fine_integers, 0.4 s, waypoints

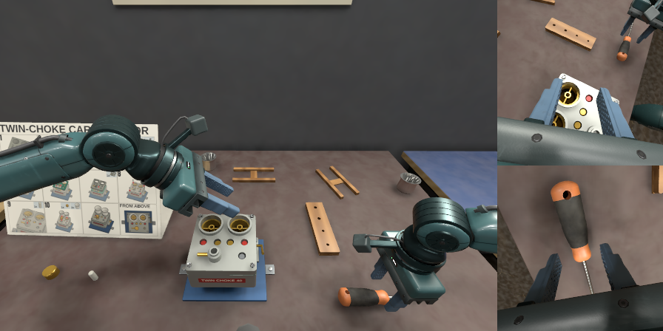R 327 -275 48, 1 2 -100, 100 0 1, 50. L 412 37 217, 18 -69 -70, -97 -25 0, 45. Base. Head 0 37. Camera 116 0 521, 80 0 -60, 0 -100 0
32666,-27488,4754,-22133,-22198,-237,5005,41165,3710,21747,20011,-15532,8338,4464,0,0,0,-17,6461

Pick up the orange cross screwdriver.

32683,-27469,1239,-22141,-22197,-249,5005,41165,3712,21750,20013,-15533,8339,4464,-9,16,-2,-15,6462
